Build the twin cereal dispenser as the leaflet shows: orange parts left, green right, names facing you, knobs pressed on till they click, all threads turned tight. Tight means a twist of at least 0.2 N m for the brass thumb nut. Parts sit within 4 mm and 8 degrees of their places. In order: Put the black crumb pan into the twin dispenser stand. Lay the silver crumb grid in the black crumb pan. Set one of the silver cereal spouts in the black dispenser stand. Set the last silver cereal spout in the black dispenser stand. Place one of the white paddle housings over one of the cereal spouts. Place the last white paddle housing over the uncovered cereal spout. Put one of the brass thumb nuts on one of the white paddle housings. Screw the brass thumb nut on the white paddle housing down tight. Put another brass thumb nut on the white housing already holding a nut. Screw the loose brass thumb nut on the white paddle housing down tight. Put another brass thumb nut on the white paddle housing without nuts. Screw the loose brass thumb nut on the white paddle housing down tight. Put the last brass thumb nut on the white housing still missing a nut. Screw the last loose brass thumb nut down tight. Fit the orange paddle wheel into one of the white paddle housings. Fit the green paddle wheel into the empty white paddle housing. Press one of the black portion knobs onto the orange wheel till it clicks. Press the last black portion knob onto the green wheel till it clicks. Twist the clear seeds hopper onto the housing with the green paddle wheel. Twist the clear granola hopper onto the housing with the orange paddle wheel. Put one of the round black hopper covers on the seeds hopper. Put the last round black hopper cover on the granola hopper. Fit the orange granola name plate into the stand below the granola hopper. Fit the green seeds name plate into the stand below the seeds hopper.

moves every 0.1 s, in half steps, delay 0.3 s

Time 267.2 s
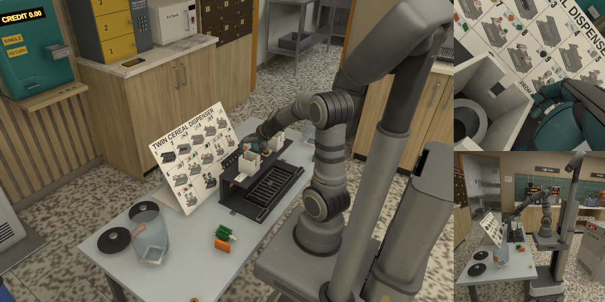C535 R519680504500600499419500559050t517507604i520570605m505569605e562590429

R531500509t493500500
R530500497t494497500
R527500488t496494500
R520500480t499492501
R512502473t501490501
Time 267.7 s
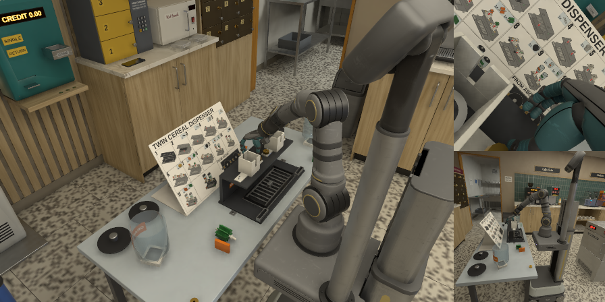C535 R523679508500600500419500559040t511517604i520570605m505569605e562591431

R500500472t503490501
R490500475t505492500
R480500480t507495500
R473500490t508499500
R472500500t506502500
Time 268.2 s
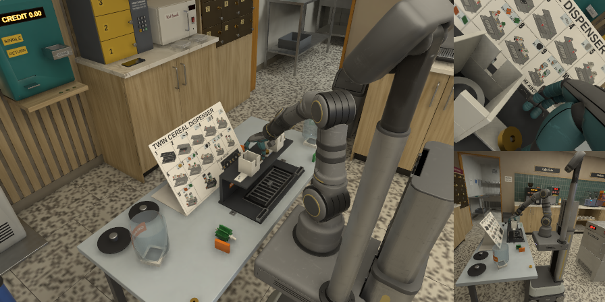C535 R525679504500600500419500559051t506506604i520570605m505569605e564590427

R473500512t504504500
R480500520t502505500
R488500529t499506500
R499500532t498505500
R513500529t495505500
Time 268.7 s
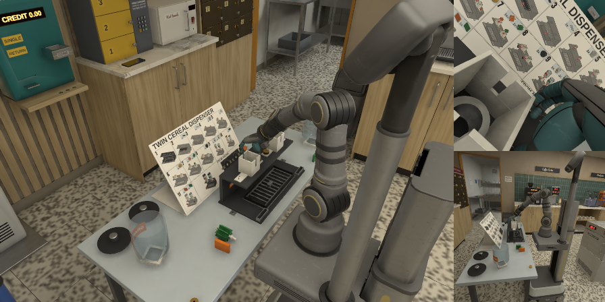C535 R519679503500600500419500559052t517505604i520570605m505569605e562590428

R524500522t493504500
R531500509t491501500
R532500497t492497500
R529502487t493493500
R522502480t496490500
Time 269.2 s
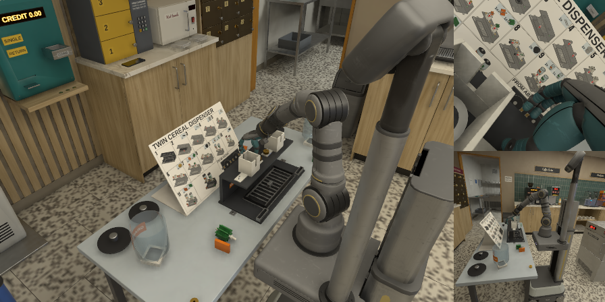C535 R521679509500600500419500559041t516516604i520570605m505569605e561591431

R512502473t499489500
R500500472t502490500
R488500473t505492501
R480500480t506496501
R475500490t506499501
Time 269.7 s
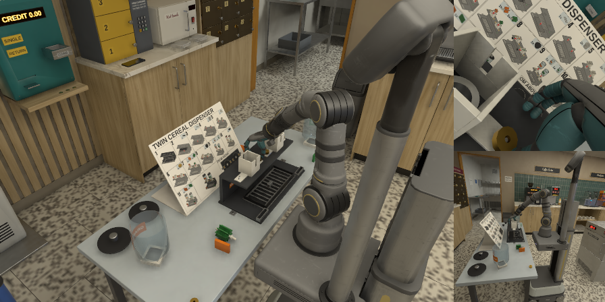C535 R526679505500600500419500559049t506508604i520570605m505569605e564590428

R472500502t505502500
R475500512t503504500
R478500522t501506500
R488500527t499506500
R499500534t497508500
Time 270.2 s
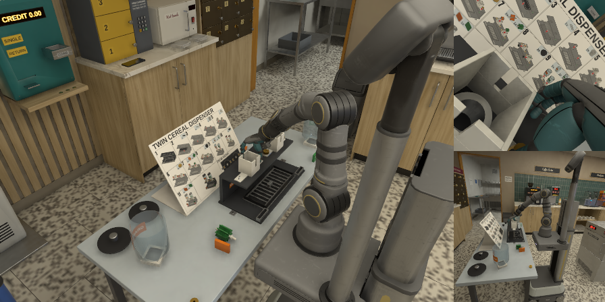C535 R520679503500600500419500559054t515503604i520570605m505569605e563590427

R511500539t495507500
R524500540t492506500
R536500525t492501500
R542500502t497498500
R540498480t500497500
